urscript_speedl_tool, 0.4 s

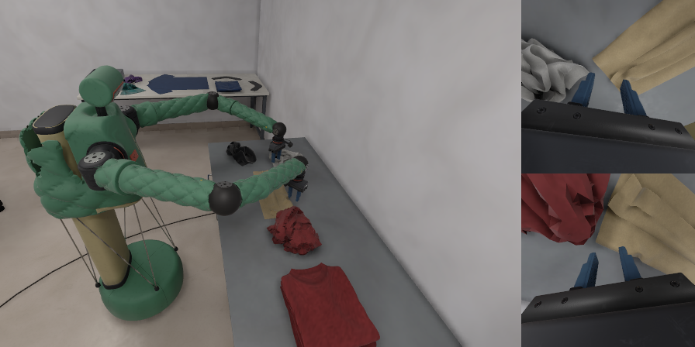R 226 904 1056, 0 100 0, -79 0 61, 36. L 148 902 1419, 0 100 0, -66 0 -75, 44. Base. Camera 1814, 3 58 81, 100 -5 0

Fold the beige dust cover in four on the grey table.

speedl(in_tool([-0.004, -0.003, 0.014, 0.00, 0.00, 0.13]), a=5) # right
rq_move(171) # right
speedl(in_tool([0.005, -0.004, 0.014, 0.00, 0.00, -0.18]), a=5) # left
rq_move(153) # left
set_base([0.000, 0.000, 0.000])
